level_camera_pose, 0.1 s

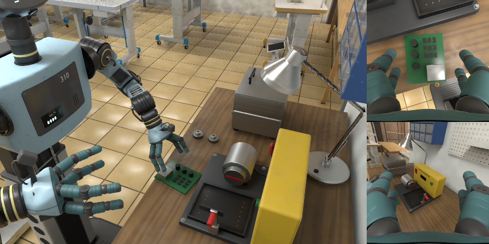R -152 400 370, 88 7 46, 47 -13 -87, 112, tips 19 -66 131, 19 66 131, -19 66 131, -19 -66 131. L -48 710 732, 42 83 -36, -65 0 -76, 102, tips 19 59 131, 19 -59 131, -19 -59 131, -19 59 131. Camera 796, -1 60 80, 100 1 0
R462600342588507546547487413112t500500500i500500500m500500500r500500500 L488677433542583464435500424102t500500500i500500500m500500500r500500500

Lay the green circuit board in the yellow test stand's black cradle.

L488681433542583464435500424102
